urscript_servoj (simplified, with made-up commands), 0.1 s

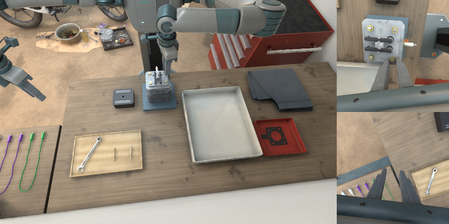R joints 126 67 -115 94 -76 97 -124, 559 -510 227, 0 0 -100, 52 85 0, 33. L joints 105 21 -88 120 -75 89 20, 451 24 185, 0 0 -100, -98 -20 0, 18. Torso joints 670. Base. Camera 973 -44 813, -43 7 -90, 12 99 2
right: servoj([2.1940, 1.1611, -2.0127, 1.6399, -1.3311, 1.6895, -2.1564])
right: rq_move(189)
left: servoj([1.8269, 0.3682, -1.5406, 2.0917, -1.3052, 1.5566, 0.3548])
left: rq_move(219)
set_torso([0.670])
set_base([0.000, 0.000, 0.0000])

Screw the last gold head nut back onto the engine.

left: servoj([1.8779, 0.3612, -1.5952, 2.0985, -1.2813, 1.4996, 1.0079])
